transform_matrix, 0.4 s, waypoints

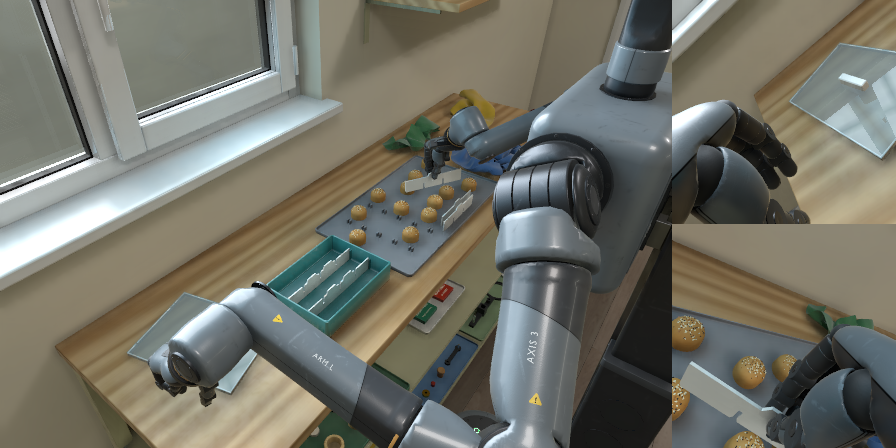R 493 -326 120, 2 -2 -100, 84 -54 3, 0, tips 16 40 123, 24 54 125, 6 54 124, -13 42 56. L 399 540 168, 0 0 -100, -100 0 0, 29, tips 17 -24 123, 26 -70 125, 6 -70 124, -13 -40 67. Base. Camera -57 740 801, 52 -62 -59, -77 -64 -1
right matrix: 0.537 0.843 0.020 0.493 0.844 -0.536 -0.024 -0.326 -0.009 0.030 -1.000 0.120; gripper: 0.000; thumb: 0.016 0.040 0.123; index: 0.024 0.054 0.125; middle: 0.006 0.054 0.124; ring: -0.013 0.042 0.056
left matrix: 0.000 -1.000 0.000 0.399 -1.000 0.000 0.000 0.540 0.000 0.000 -1.000 0.168; gripper: 0.029; thumb: 0.017 -0.024 0.123; index: 0.026 -0.070 0.125; middle: 0.006 -0.070 0.124; ring: -0.013 -0.040 0.067
base: 0.000 0.000 0.000

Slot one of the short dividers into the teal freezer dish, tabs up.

right matrix: 0.107 0.994 0.034 0.493 0.994 -0.107 -0.010 -0.220 -0.006 0.035 -0.999 0.120; thumb: 0.019 0.058 0.116; index: 0.023 0.043 0.121; middle: 0.006 0.046 0.120
left index: 0.026 -0.070 0.124; middle: 0.006 -0.069 0.124
